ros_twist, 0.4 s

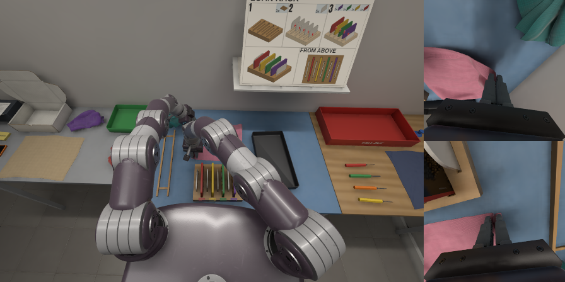R 470 132 814, 1 1 -100, 0 100 1, 11. L 641 146 868, 22 -45 -87, 97 12 19, 6. Base. Head 5 57. Camera 13 7 1676, 54 4 -84, 8 -100 0

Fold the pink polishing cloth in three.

right_twist: {linear: {x: 0.000, y: -0.002, z: 0.000}, angular: {x: 0.00, y: 0.00, z: 0.00}}
right_gripper: {position: 0.004}
left_twist: {linear: {x: 0.000, y: 0.000, z: 0.000}, angular: {x: 0.00, y: 0.00, z: 0.00}}
left_gripper: {position: 0.002}
cmd_vel: {linear: {x: 0.000, y: 0.000}, angular: {z: 0.000}}
head: {pan: 0.00, tilt: 0.00}
